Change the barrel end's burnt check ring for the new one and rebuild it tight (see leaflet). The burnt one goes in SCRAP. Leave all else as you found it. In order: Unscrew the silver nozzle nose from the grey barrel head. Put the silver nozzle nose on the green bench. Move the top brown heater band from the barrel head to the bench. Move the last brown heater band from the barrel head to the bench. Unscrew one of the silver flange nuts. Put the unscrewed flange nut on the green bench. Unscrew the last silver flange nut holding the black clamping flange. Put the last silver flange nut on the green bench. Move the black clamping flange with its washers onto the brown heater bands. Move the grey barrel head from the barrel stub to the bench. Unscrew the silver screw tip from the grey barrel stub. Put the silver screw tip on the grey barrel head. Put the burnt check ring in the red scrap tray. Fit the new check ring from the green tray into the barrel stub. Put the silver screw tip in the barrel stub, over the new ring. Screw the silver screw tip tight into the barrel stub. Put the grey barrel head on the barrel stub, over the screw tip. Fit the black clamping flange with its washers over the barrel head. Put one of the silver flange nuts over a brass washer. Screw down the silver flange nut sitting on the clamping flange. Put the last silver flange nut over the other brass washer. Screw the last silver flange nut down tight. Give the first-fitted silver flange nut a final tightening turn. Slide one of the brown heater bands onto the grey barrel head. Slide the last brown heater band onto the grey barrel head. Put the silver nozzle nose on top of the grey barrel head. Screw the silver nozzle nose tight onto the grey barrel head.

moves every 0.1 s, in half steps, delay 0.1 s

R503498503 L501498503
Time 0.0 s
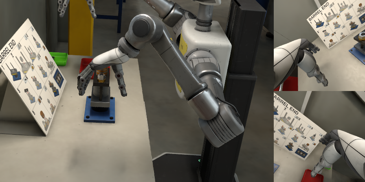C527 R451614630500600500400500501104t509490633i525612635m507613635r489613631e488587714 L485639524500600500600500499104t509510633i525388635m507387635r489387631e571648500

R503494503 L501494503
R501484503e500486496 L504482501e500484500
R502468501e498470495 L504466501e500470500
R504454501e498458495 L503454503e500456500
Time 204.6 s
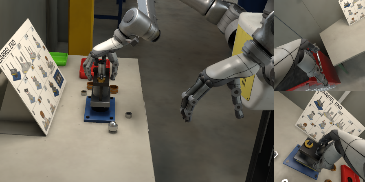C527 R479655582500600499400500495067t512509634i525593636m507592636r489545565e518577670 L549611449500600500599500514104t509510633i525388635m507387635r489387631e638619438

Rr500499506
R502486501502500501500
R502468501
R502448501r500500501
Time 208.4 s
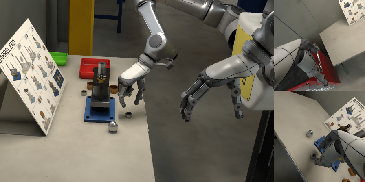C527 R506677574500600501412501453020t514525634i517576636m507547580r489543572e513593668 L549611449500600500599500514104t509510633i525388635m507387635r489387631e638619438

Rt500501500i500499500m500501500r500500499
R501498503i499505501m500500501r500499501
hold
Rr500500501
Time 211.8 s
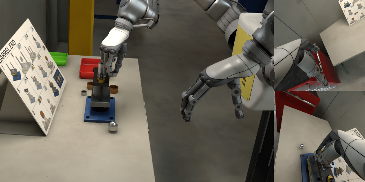C527 R486642571500600500448500415007t516536634i516568635m507549568r489547560e526565673 L549611449500600500599500514104t509510633i525388635m507387635r489387631e638619438

R468502498499488502500t500514496
R489508502499494502500t500514496
R501506503t500514496
Rt500514496
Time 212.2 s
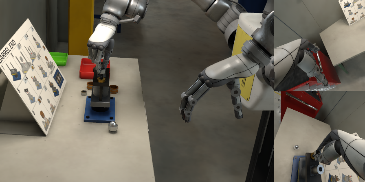C527 R479642570500600500455500411007t516536634i516568635m507549568r489547560e524567672 L549611449500600500599500514104t509510633i525388635m507387635r489387631e638619438

Rt500514496
R501498503t500514495
R500500504t500514495
R502502507t500514495
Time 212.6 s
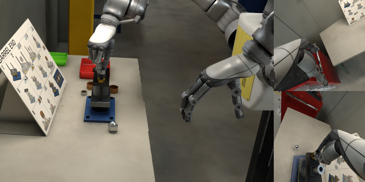C527 R480642570500600500455500411007t516536634i516568635m507549568r489547560e524567672 L549611449500600500599500514104t509510633i525388635m507387635r489387631e638619438

R502506505t500514496i503485495e500498496
R503510503t500514496
R504510501t500514496
R501508503t500515496
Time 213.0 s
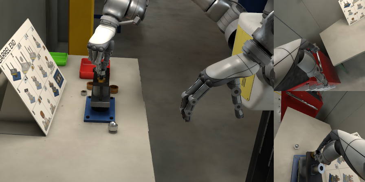C527 R480644571500600500455500411007t516535634i517568635m507549568r489547560e524567672 L549611449500600500599500514104t509510633i525388635m507387635r489387631e638619438

Rt500515496i501486496
Rt500515496
Rt500515495
Rt500514495
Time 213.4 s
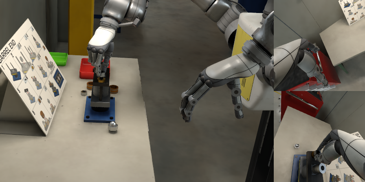C527 R480645571500600500455500411007t516536634i516568635m507549568r489547560e524567672 L549611449500600500599500514104t509510633i525388635m507387635r489387631e638619438

Rt500514495
R503502503t500514495i503485495
R503508503t500514496
R501510503t500514496
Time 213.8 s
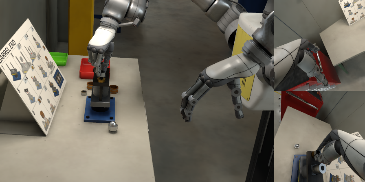C527 R480645571500600500455500411007t516536634i517568635m507549568r489547560e524568672 L549611449500600500599500514104t509510633i525388635m507387635r489387631e638619438

R502506501t500514496
R504502501500514500500t500514495
R503500503500542500500t500515495
R503500503500562500500t500515495
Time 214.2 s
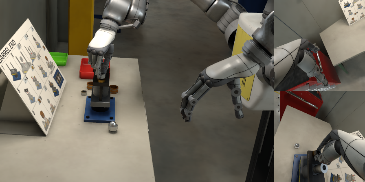C527 R480646571500600500448500414007t516535634i517568635m507549568r489547560e524566671 L549611449500600500599500514104t509510633i525388635m507387635r489387631e638619438

R504500501500568500500t500515496
R504500501499568502500t500514496
R504500501499568502500t500514496
R504500501500570500500t500515495e499484442
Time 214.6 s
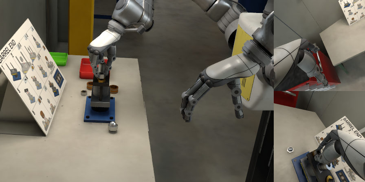C527 R480647571500600500414500449007t516535634i518568635m507549568r489547560e523565665 L549611449500600500599500514104t509510633i525388635m507387635r489387631e638619438

R504500501502570501500t500515495
R504500501502570501500t500507498i501493498
R504500501502568501500t500499500i500499500e504484424
R504500501502554501500i500501500
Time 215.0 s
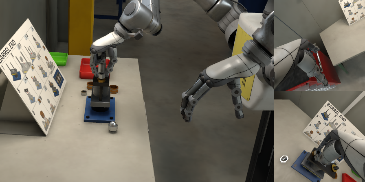C527 R480647571500600499400500497007t516535634i518569635m507549568r489547560e524561652 L549611449500600500599500514104t509510633i525388635m507387635r489387631e638619438

R502500501502528501500t500499500
Rt500499500
Rt500499500i500501500
Rt499496500i500504500
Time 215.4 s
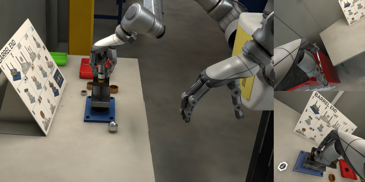C527 R480647570500600500401500515010t516533634i517570635m507549568r489547560e525560648 L549611449500600500599500514104t509510633i525388635m507387635r489387631e638619438

R503498503i500504500
R501498492t499496500m500499503r500499502
R495496474t499497500i499500500m500499506r500497506
R501496470m500499506r500497507
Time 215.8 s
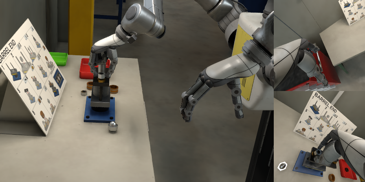C527 R480647569500600500401500515016t515529634i517574635m507548569r489546561e524561645 L549611449500600500599500514104t509510633i525388635m507387635r489387631e638619438

R516498481m500500507r500498507
R527498513m500500503r500499505
R525498552m500500502r500500504e507488542
R499498564m500500502e506492552
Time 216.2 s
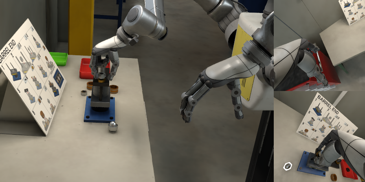C527 R483646567499600500401499515018t515528634i517577636m507547576r489543569e525559647 L549611449500600500599500514104t509510633i525388635m507387635r489387631e638619438

R469500548m500500504r500500501
R458498503m500500502
R469500452m499500502
R501500438
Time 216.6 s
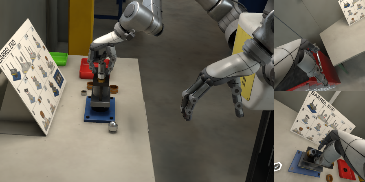C527 R477647573500600500401500515019t514525634i517574635m507547579r489544571e524562648 L549610449500600500599500514104t509510633i525388635m507387635r489387631e638619438

R534498457
R547498505t501505499m500500501e511484500
R535496552t500501500e510482540
R502496565e504494551
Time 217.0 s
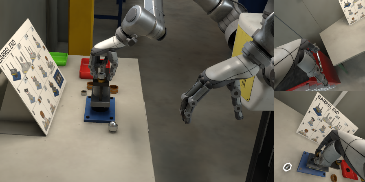C527 R483647567499600500401499515018t515528634i517576636m506547580r489543571e525559647 L549611448500600500599500514104t509510633i525388635m507387635r489387631e638619438

R469500546e494508532
R457500500e488516491
R468500451e488518448
R501500438e495510440
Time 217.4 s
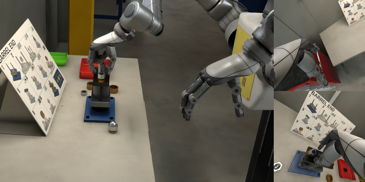C527 R477647573500600500401500515020t514525635i517574635m507547580r489543571e524561648 L549610449500600500599500514104t509510633i525388635m507387635r489387631e638619438

R536498458e504496461
R547498505t501505499
R535496552t500501500i499500500
R502498565
